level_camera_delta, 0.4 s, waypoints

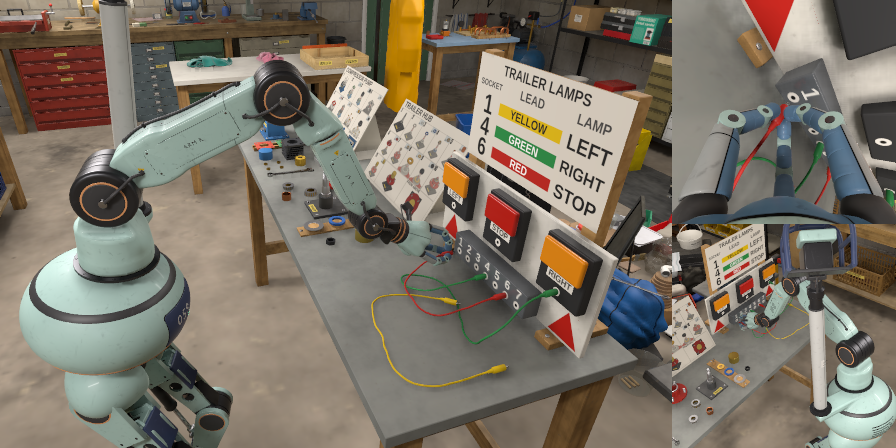R 278 669 1024, 81 52 28, 52 -43 -74, 8, tips 0 -13 147, 7 4 144, -13 7 147. Base. Camera 1545, 0 50 87, 100 -1 0

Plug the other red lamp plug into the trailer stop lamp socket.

R508498502499501502492t500504498i500500500m503495498 B500500500
